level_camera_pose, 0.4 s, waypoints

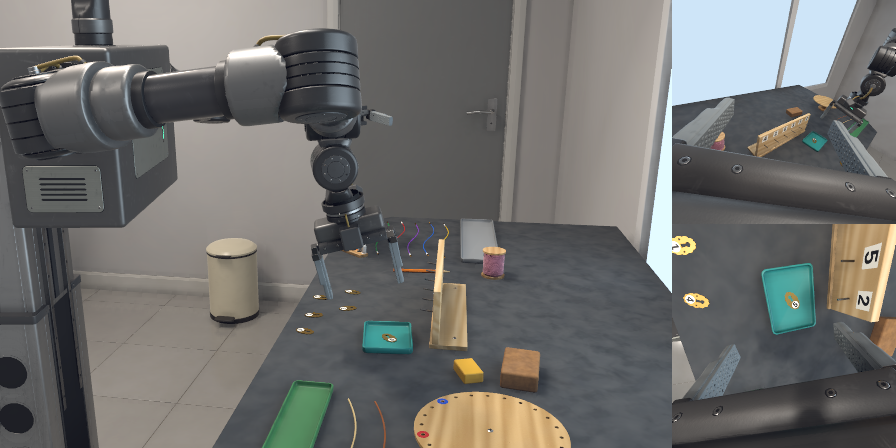R 45 399 1049, 23 97 4, 97 -24 1, 110. L 67 188 1493, 55 7 -83, -83 2 -55, 110. Camera 515, 0 27 96, 100 0 0
R511600512523597504597476501110 L517547623555507417417502445110

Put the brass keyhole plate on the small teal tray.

R508597511525596509597475494110
